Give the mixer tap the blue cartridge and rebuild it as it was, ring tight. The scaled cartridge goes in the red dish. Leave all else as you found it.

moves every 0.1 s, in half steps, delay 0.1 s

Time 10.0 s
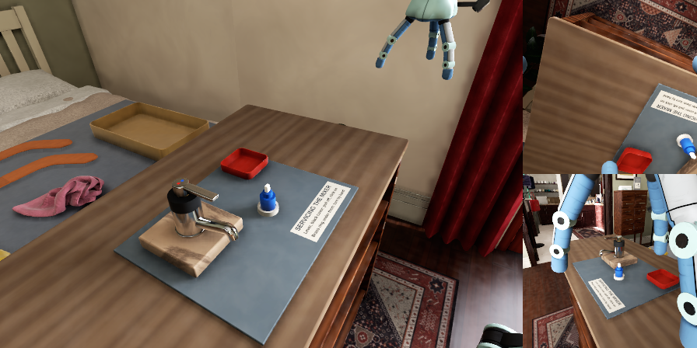C536 R585554428500600500435500424142t500418647i571541647m429541647e627464357

hold
B503502502
B512508507
B524516513
B535524519
B543530524
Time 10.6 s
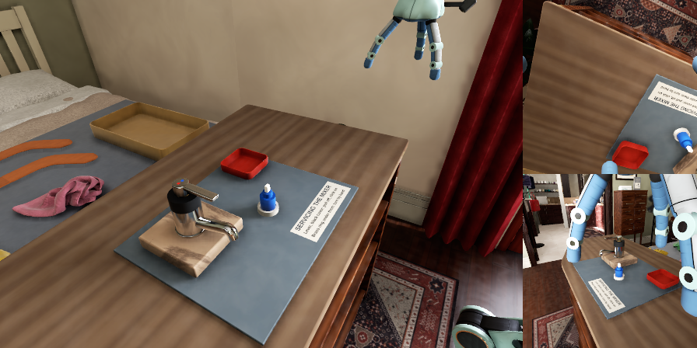C536 R571554426499600500438500421142t500418647i571541647m429541647e615463357

B546532525
B546532525
B542528524
B535524520
B526518515
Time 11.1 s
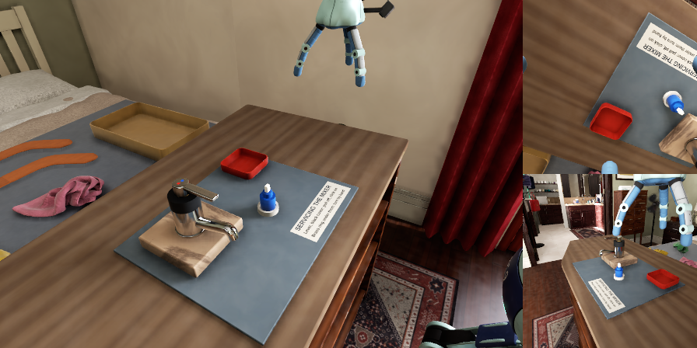C536 R532554421500600500446500416142t500418647i571541647m429541647e583464356

B514510508
hold
hold
hold
hold
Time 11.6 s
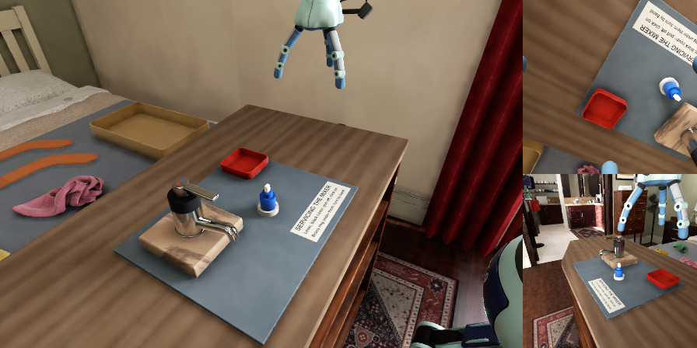C536 R527554420500600500447500415142t500418647i571541647m429541647e579464356

hold
hold
hold
R489502490500506500500t500504500i496498500m504498500
R474504480500512500500t500512500i490494500m510494500
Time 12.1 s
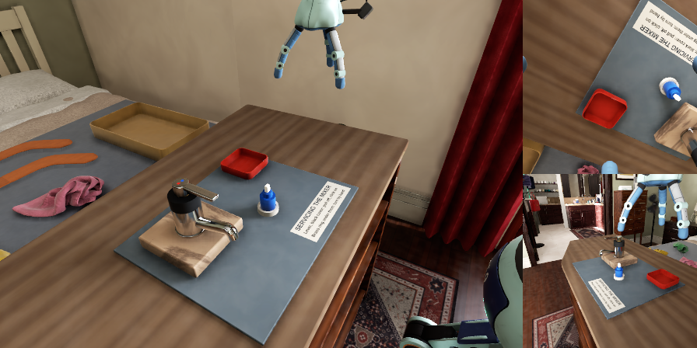C536 R526554419500600500445500416142t500419647i570540647m430540647e578464356

R460506467500514500500i490494500m510494500
R448506458500514500500t500510499i491495499m509495499
R437508446500514500500t500506500i491495500m509495500
R426510438500514500500t500505500i490495500m510495500
R421512434500514500500t500505500i490494500m510494500
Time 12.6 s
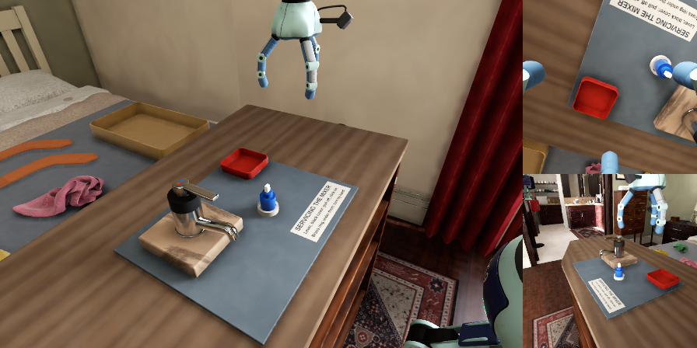C536 R513556408500600500435500424113t500434647i555532647m445532647e574464353

R418514432498514501500t500507500i496498500m504498500
R418514432499514502500t500508500i496498500m504498500
R418514430501514502500i500499500m500499500
R421514434500514500500t500507501i484490499m516490499
R418516432498514501500t500501500i499499500m501499500
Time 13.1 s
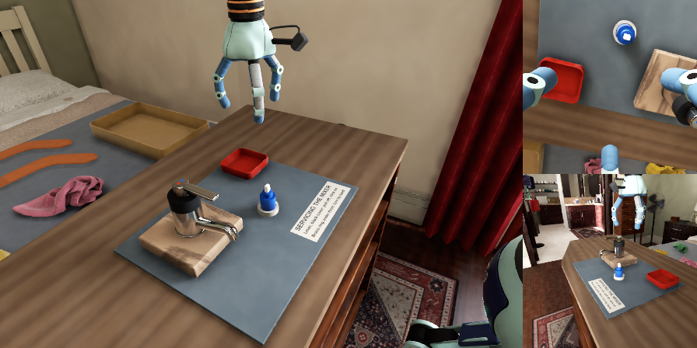C536 R488560387501600501425501434090t500445647i545526647m455526647e561470349

R419518434499514502500t500503500i495497500m505497500
R419518434501514502500t500500499i506504500m494504500
R423518435500512500500
R429518440498512501500
R437520448499514502500
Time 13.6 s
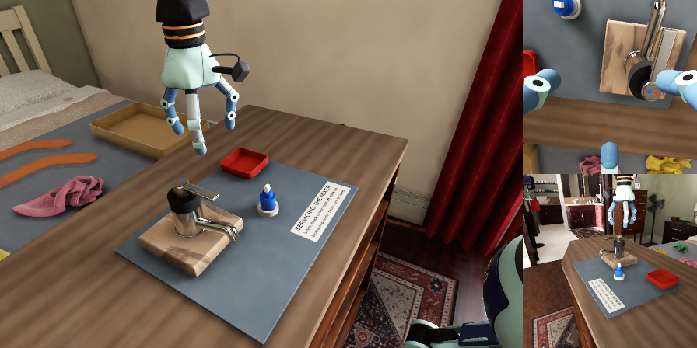C536 R469564371501600500418501443090t500446646i545526647m455526647e549479345

R450520457501514502500
R463520470501514502500
R477520481498512501500
R487512491498508501500
hold
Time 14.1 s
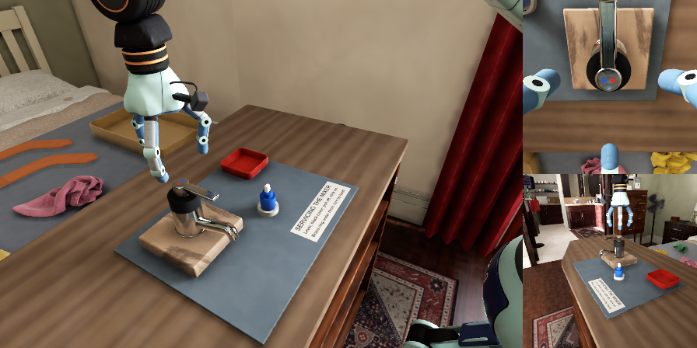C536 R458570362501600500411500455091t500446646i546527647m454527647e540488342

hold
hold
R500500500
hold
R502506499t500512500i490494500m510494500
R504516499500498500500
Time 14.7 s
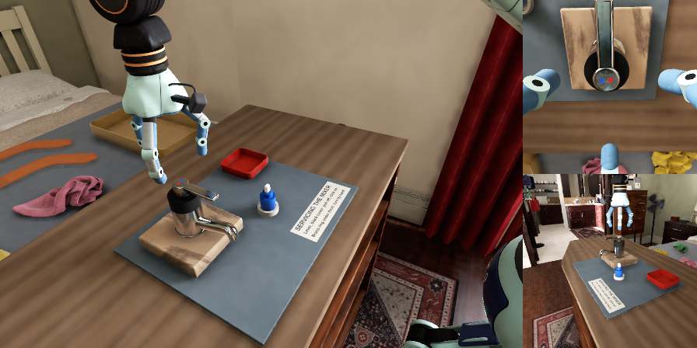C536 R458570362500600500411500455091t500446646i546527647m454527647e540488342

R506530500t500512500i490494500m510494500
R507540502500498500500t500511498i486492497m514492497
R506546500t500503500i497498500m503498500
R504544499t500514497i483490495m517490495
R500538500t500497501i504502501m496502501
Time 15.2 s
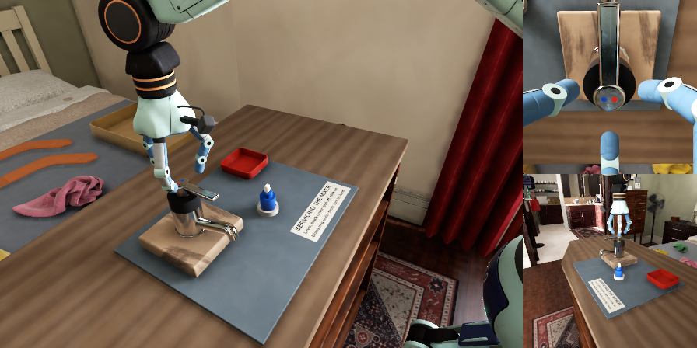C536 R459581362500600499412500453052t500465645i529517645m471517645e539490343

R498526501
R500514500
hold
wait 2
Rt500506500i495497500m505497500
Rt500512500i490494500m510494500
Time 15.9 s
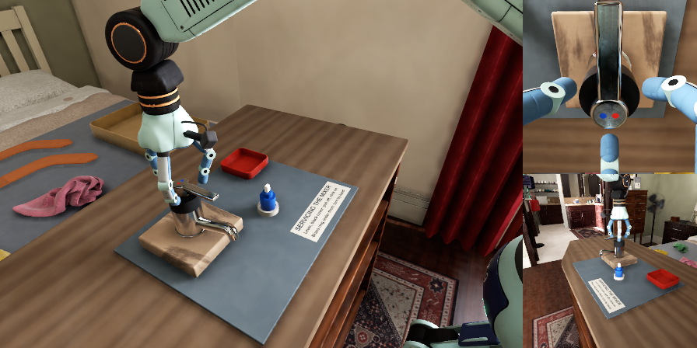C536 R459584362500600500412500453063t500460646i534520646m466520646e538491343

Rt500512500i490494500m510494500
Rt500512500i490494500m510494500
Rt500511500i490494500m510494500
Rt500505499i493496498m507496498
Rt500517492i478488488m522488488
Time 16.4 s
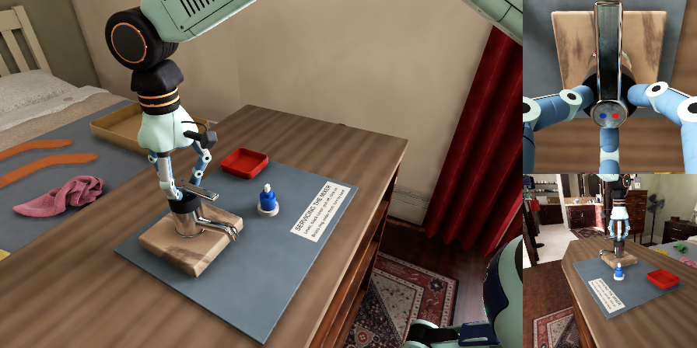C536 R459584362500600500412500453029t500478647i520511647m480511647e538491343

Rt500529482i466481474m533481474
Rt500532479i463479468m537479468
Rt500535476i460477463m539477464
R500494500t500536474i459476460m540477461
R499490498
R499484498i459475459m540476460
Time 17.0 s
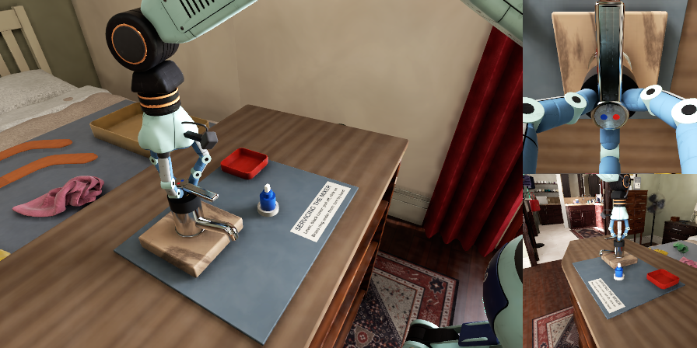C536 R459585362500600499412500453023t500480645i517510645m483510645e538491343

R499468498
R502464501
R509472518503500503500
R514486538503500505500
R523510556504500507500
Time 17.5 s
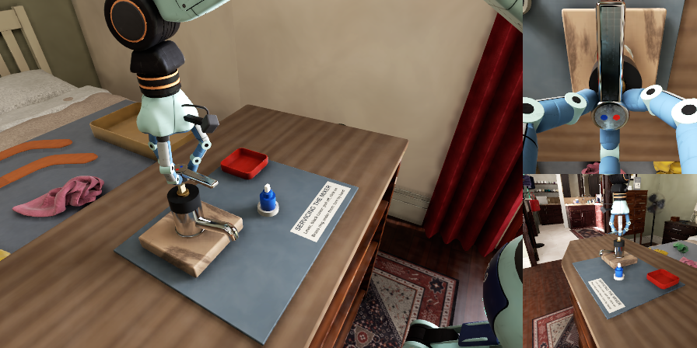C536 R460578365498600501412499453023t500480645i517510645m483510644e540488343

R526536570504500507500
R529554573506500507500
R529560571506500507500
R526564568504500507500
R525568564504500507500
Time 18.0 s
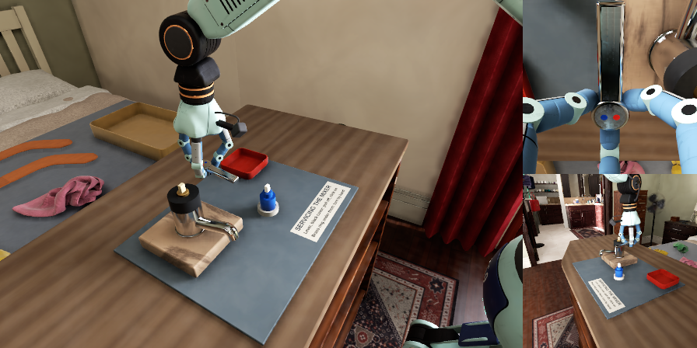C536 R468591385491599505412494453023t500480645i517510645m483510644e544488352

R523572558506500507500
R521568548506500507500
R515562533506500507500
R509554520503500505500
R503544510503500503500
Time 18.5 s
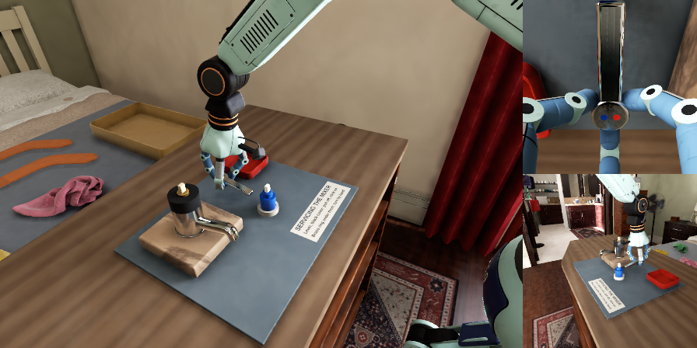C536 R472608396485599509412491453023t500480645i517510645m483510644e543493358

R501538504
R500526500
R502516499
R502508499
Ri460474459
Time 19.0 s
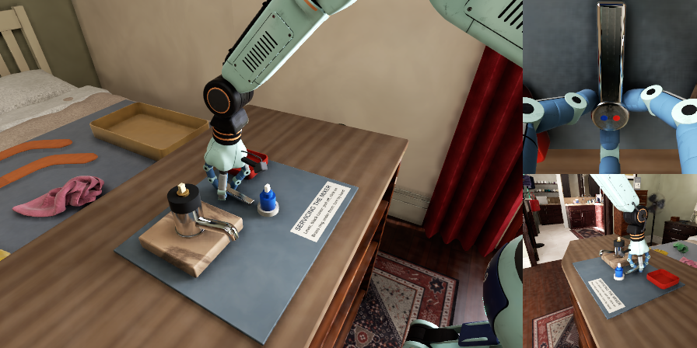C536 R472615397484598510412491453023t500481644i517511645m483510644e541497360

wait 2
R500502500t500520490i476484484m524486485
R500500500t500501500i499500500m501500500
R500500500500502500500t500498500i501501500m499501500
Rt500496500i503502500m497502500
R500494500t500489500i509505500m491505500
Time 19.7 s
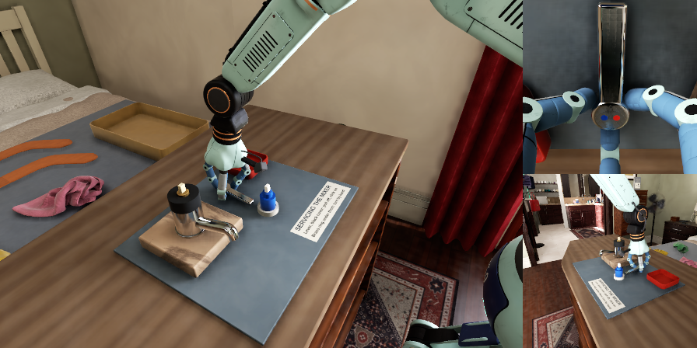C536 R472615397485598510412491453029t500478645i519513645m480512645e541497360

R500484500t500477501i520510501m481511501
R500474500t500482501i517508501m484509501
R499466498t500490501i510505501
R496452493498500499500
R494440485497500495500
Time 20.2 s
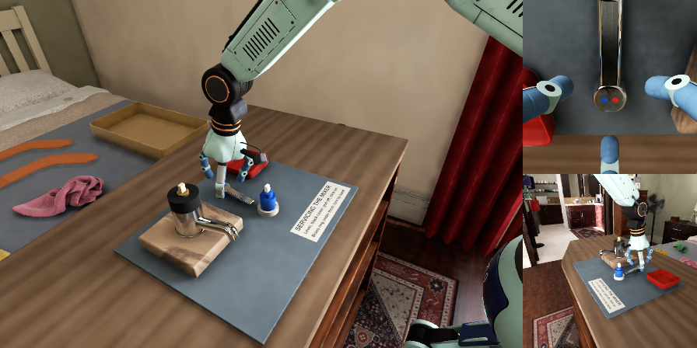C536 R472607397485598509412491453069t500457647i537521646m463521646e543493359

R489428472496500493500
R483422457494500493500
R477418442494500493500
R474422432496500493500
R471432427496500493500
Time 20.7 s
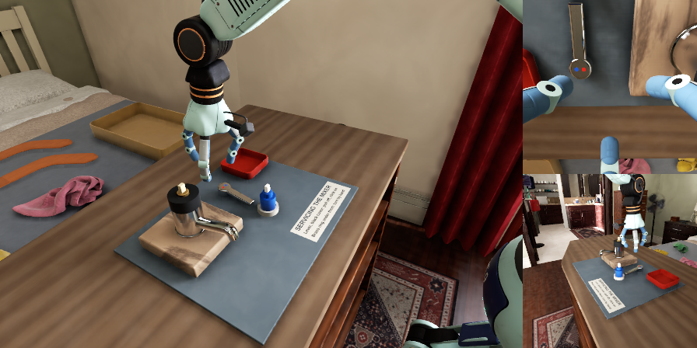C536 R467586383491599505412495454070t500457647i537521647m463522646e545485351

R467442422494498493500
R466466418494498491500
R469492419496500491500
R477524444496500493500
R489546472495500495500
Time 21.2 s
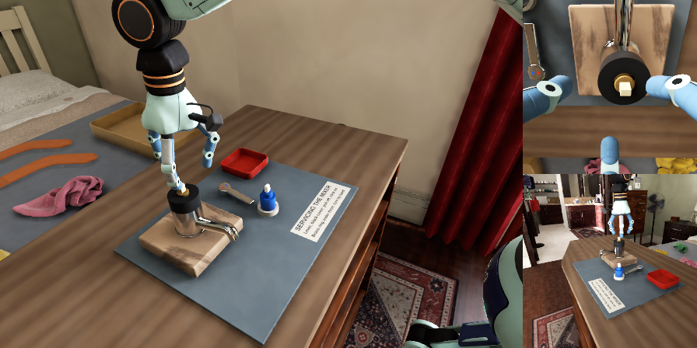C536 R460578364498600502412499453070t500457647i537521647m463522646e541486343

R496550491
R499540498
R500530500
R500526500
R500518500
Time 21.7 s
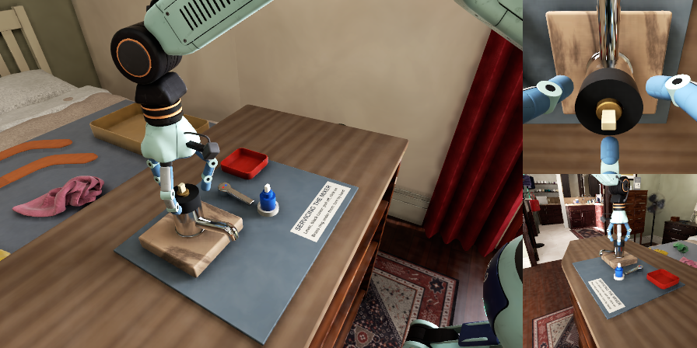C536 R459590362500600500412500453070t500457647i537521647m463522646e537493343

R501510502
hold
R500502500
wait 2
Rt500506500i495497500m505497500
Rt500504499i495497499
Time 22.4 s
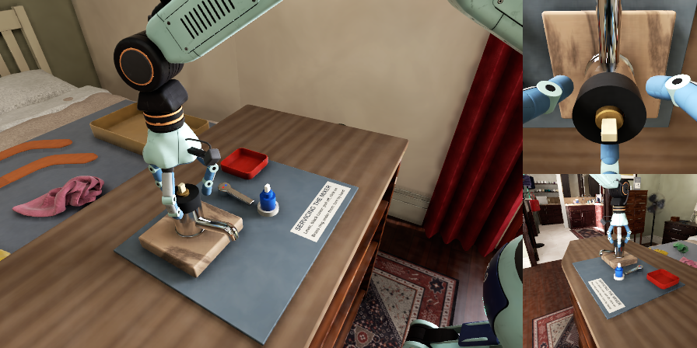C536 R459592362499600500412499453068t500458647i536521647m463521646e536493343

Rt500519495i477487492m523487493
Rt500505500i496498500m504498500
Ri498499500m503498500
Rt500518494i477487491m524486490
Rt500534484i459476474m541476474
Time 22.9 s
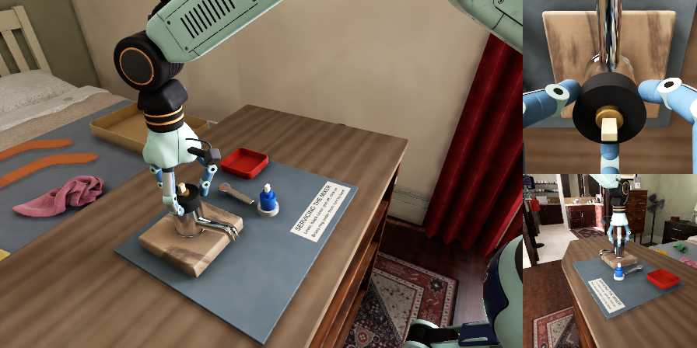C536 R459591362500600500412500453052t500466646i529517646m470517646e536493343

Rt500540477i453473463m547472462
Rt500538479i455474466m546473465
R500492500t500537481i457475469m544474468
R500484500t500532485i461477475m539476474
R500470500i461477474
R502458499m540475474
R500448500i460477474m540475473
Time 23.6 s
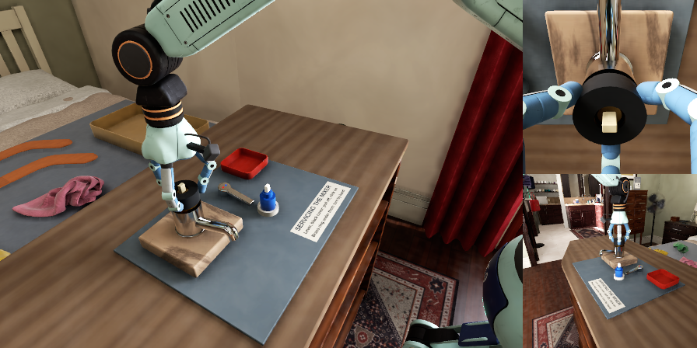C536 R459587362499600500412499453051t500467645i528517645m471518646e538491343

R503442495499500498500
R520448474
R540466448
R557492432
R564520421
